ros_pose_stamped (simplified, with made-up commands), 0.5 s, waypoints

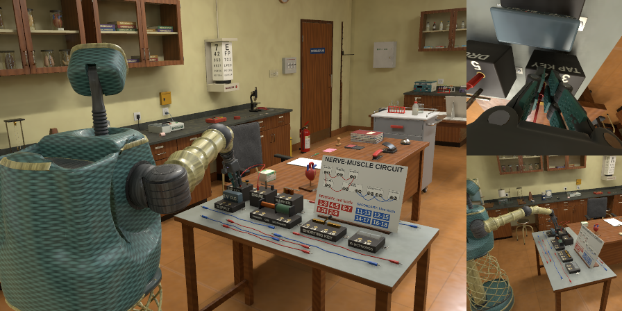R 1067 38 112, 30 -13 -94, 40 92 0, 11. Base. Camera -900 -942 817, 87 44 -24, 44 -90 -4
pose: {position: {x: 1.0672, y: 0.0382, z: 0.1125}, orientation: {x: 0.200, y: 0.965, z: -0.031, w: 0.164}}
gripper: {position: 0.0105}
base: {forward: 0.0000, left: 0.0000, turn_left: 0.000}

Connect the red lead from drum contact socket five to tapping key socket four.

pose: {position: {x: 1.0660, y: 0.0366, z: 0.1131}, orientation: {x: 0.199, y: 0.966, z: -0.035, w: 0.161}}
gripper: {position: 0.0242}
